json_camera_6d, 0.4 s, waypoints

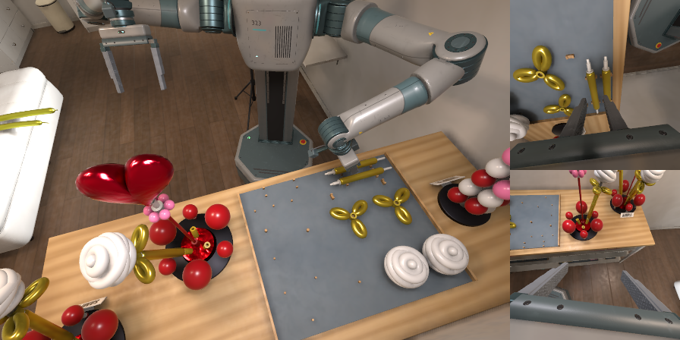R -360 -263 755, 7 87 48, -100 6 4, 128. L 351 -17 868, 51 33 79, -27 -81 52, 39. Base. Camera 882, -6 -52 -85
{"right": {"position": [-0.360, -0.263, 0.755], "rotation": [-0.008, 0.483, -0.876, -0.998, 0.057, 0.040], "gripper": 0.128}, "left": {"position": [0.351, -0.017, 0.868], "rotation": [-0.817, 0.477, 0.324, -0.270, -0.813, 0.516], "gripper": 0.039}, "base": [0.000, 0.000, 0.000]}

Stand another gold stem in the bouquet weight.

{"right": {"position": [-0.360, -0.263, 0.755], "rotation": [-0.008, 0.483, -0.876, -0.998, 0.057, 0.040], "gripper": 0.128}, "left": {"position": [0.431, 0.004, 0.932], "rotation": [-0.637, 0.547, 0.543, -0.262, -0.817, 0.514], "gripper": 0.039}, "base": [0.000, 0.000, 0.000]}
